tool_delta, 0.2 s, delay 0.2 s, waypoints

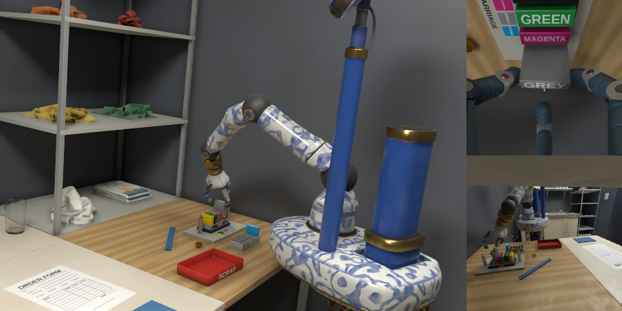R 16 566 1953, 26 87 42, -52 -24 82, 46, tips 0 -34 146, 28 19 146, -22 13 144. Base. Camera 687, 2 19 98, 99 -10 0

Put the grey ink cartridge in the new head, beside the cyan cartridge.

R457414463499501499485t500507498i493491497m499501500 B500500500
